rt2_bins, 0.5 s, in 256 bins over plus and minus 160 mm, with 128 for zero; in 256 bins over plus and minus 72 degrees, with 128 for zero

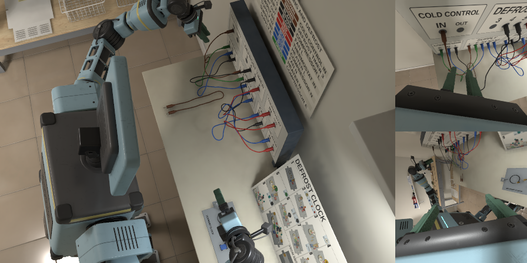R 407 -232 388, 2 84 -55, 23 -53 -81, 110. L 564 460 292, 45 -21 -87, -38 -92 3, 23. Base. Camera 257 -527 1623, 10 41 -91, 96 -29 -2

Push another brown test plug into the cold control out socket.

0 128 128 128 128 128 128 0 38 91 128 127 130 57 201 128 128 128
